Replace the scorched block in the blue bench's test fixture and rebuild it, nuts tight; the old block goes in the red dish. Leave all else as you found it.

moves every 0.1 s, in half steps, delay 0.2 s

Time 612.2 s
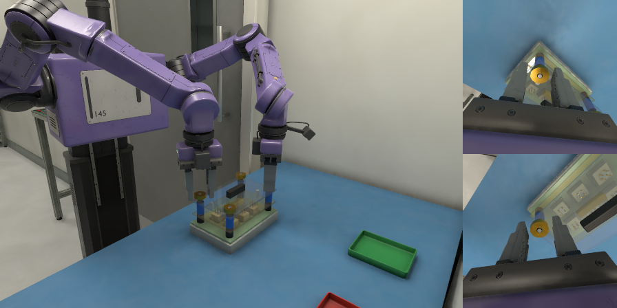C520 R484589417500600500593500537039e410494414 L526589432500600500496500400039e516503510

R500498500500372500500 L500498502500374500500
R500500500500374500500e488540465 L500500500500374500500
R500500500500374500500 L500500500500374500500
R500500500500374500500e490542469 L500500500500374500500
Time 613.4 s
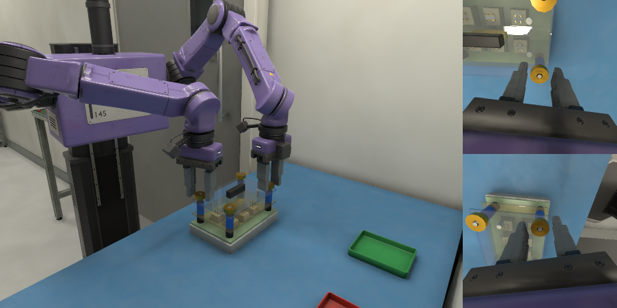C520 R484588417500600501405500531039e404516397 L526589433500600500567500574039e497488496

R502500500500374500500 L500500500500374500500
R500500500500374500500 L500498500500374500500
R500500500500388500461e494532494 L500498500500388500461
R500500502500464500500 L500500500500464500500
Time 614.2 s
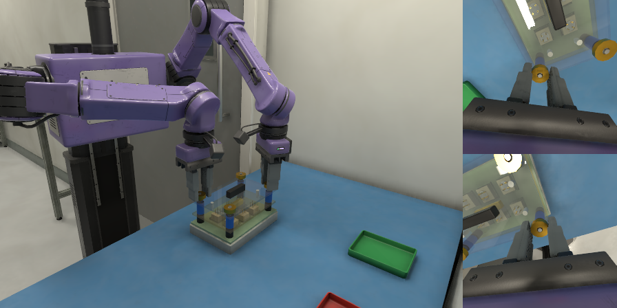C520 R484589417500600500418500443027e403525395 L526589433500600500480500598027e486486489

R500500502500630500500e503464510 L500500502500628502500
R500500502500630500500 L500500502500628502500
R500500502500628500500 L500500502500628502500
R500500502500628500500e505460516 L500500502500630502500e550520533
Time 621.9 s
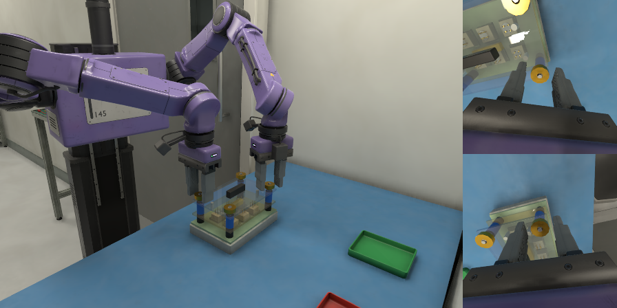C520 R484589417500600500428500569042e405512399 L526589433500600500591500542042e500489499

R495422490e484468501 L500434504
R488410475e472466496 L499418510
R477418450e463472488 L501414520
R474442440500500500540 L500430530500500500540
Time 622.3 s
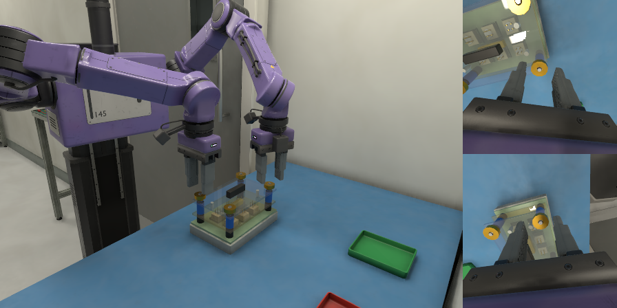C520 R484581417500600500428500569042e403508399 L526582433500600500591500542042e499486501

R475468444500500500540 L502456534500500500540
R484488461500500500540 L502480528502500500540
R493498482500500500522 L501494516502500500540
R498500494 L500500504500500500540
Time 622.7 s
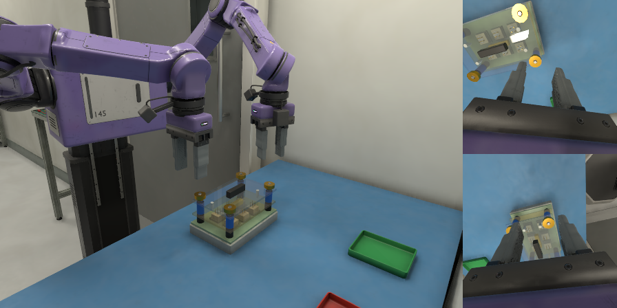C520 R479569407500600500428500569072e396504397 L526569437501600499591500542042e497480509

L500500500500500502522
L500500500
hold
hold
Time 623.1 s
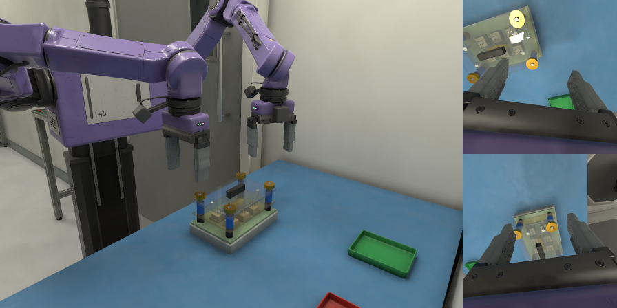C520 R478568405500600500428500569082e395504396 L527568439500600500591500542094e497479510

hold
hold
hold
hold
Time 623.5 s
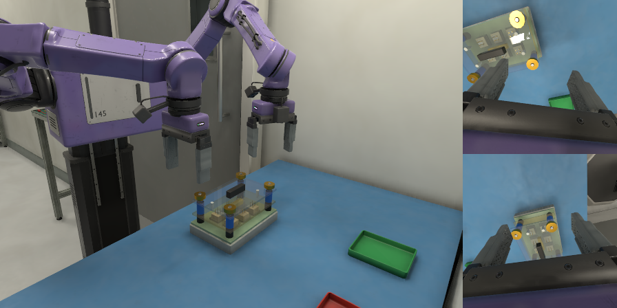C520 R478568405500600500428500569094e395504396 L527568439500600500591500542094e497479510

hold
hold
hold
hold
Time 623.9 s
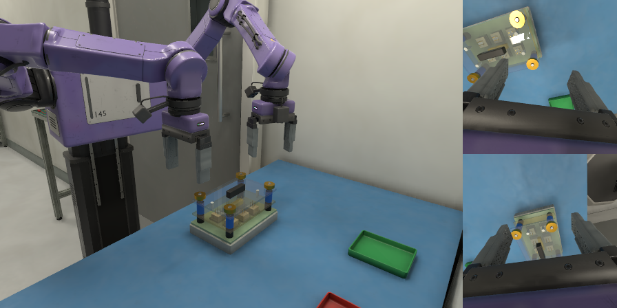C520 R478568405500600500428500569094e395504396 L527568439500600500591500542094e497479510

done
